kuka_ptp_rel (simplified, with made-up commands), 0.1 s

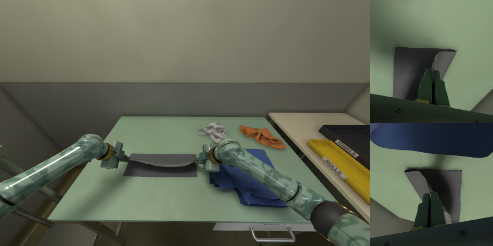R joints 43 30 -52 104 68 -78 -19, 507 -63 876, 37 47 -80, -92 3 -40, 2. L joints 41 54 -46 100 80 -75 -36, 526 292 866, 38 -24 -89, 92 2 39, 2. Torso joints 340. Base. Head 0 38. Camera 152 0 1389, 79 0 -62, 0 -100 0

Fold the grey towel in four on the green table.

R: PTP_REL {A1 -1.87, A2 0.38, A3 -0.16, A4 1.06, A5 -3.44, A6 1.99, A7 -0.41}
R: GRIP(2.9)
L: PTP_REL {A1 -2.08, A2 0.64, A3 0.42, A4 1.00, A5 -2.63, A6 3.15, A7 -0.70}
L: GRIP(3.0)
